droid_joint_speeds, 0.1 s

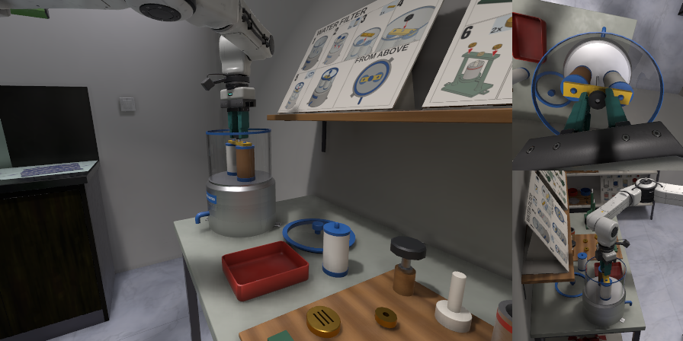R joints 43 86 -93 82 -93 87 -154, 863 4 269, -1 0 -100, -22 98 0, 28. Torso joints 519. Camera 522 -630 321, 52 83 -22, 84 -53 -3

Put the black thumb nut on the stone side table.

[0.00, 0.00, 0.00, 0.00, 0.00, 0.00, 0.00, 1.00, 0.000]
